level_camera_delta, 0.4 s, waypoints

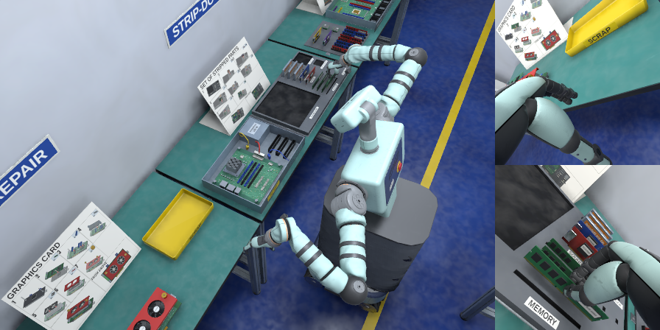R 352 1419 1593, 0 100 -1, -86 0 51, 0, tips 13 33 104, 16 44 106, 3 45 105. L -39 1398 634, 0 100 0, 100 0 3, 81, tips 13 10 103, 18 -89 104, 3 -90 105. Base. Camera 1511, -5 80 59, 100 6 0

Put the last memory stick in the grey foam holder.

R507528505500500499501t501514495i500489495m500496498 L499500501 B500500500
